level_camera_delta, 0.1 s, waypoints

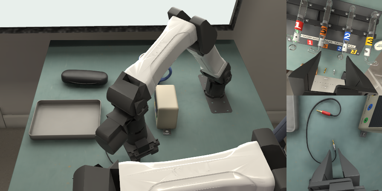R -7 719 622, 13 98 17, 89 -19 40, 22. L -11 629 245, -2 100 4, 5 4 -100, 75. Camera 1516, 2 66 75, 100 -3 0

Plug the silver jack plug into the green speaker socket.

R506509499500499497500
